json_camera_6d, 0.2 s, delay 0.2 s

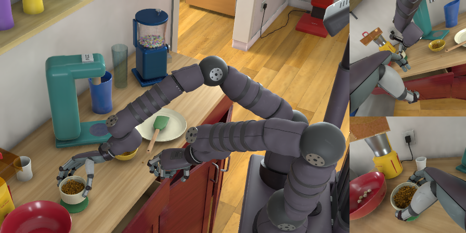R -337 237 1594, -37 92 -13, -89 -31 34, 81, tips 15 -5 140, 21 90 141, 4 91 141, -13 89 136, -27 88 121. L -13 186 1536, -13 66 74, 96 26 -6, 70, tips 15 0 139, 24 -84 140, 7 -84 140, -9 -32 70, -22 -32 63. Camera 1246, 4 -79 -61
{"right": {"position": [-0.337, 0.237, 1.594], "rotation": [-0.269, -0.239, -0.933, -0.890, -0.308, 0.336], "gripper": 0.081, "thumb": [0.015, -0.005, 0.140], "index": [0.021, 0.090, 0.141], "middle": [0.004, 0.091, 0.141], "ring": [-0.013, 0.089, 0.136], "little": [-0.027, 0.088, 0.121]}, "left": {"position": [-0.013, 0.186, 1.536], "rotation": [0.230, -0.705, 0.671, 0.964, 0.260, -0.057], "gripper": 0.070, "thumb": [0.015, 0.000, 0.139], "index": [0.024, -0.084, 0.140], "middle": [0.007, -0.084, 0.140], "ring": [-0.009, -0.032, 0.070], "little": [-0.022, -0.032, 0.063]}}

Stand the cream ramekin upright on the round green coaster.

{"right": {"position": [-0.340, 0.241, 1.591], "rotation": [-0.272, -0.233, -0.934, -0.887, -0.317, 0.337], "gripper": 0.066, "thumb": [0.016, 0.013, 0.141], "index": [0.021, 0.080, 0.141], "middle": [0.004, 0.085, 0.140], "ring": [-0.012, 0.087, 0.136], "little": [-0.027, 0.088, 0.121]}, "left": {"position": [-0.013, 0.186, 1.536], "rotation": [0.230, -0.705, 0.671, 0.964, 0.260, -0.057], "gripper": 0.070, "thumb": [0.015, 0.001, 0.139], "index": [0.024, -0.084, 0.140], "middle": [0.007, -0.084, 0.140], "ring": [-0.009, -0.032, 0.070], "little": [-0.022, -0.032, 0.062]}}
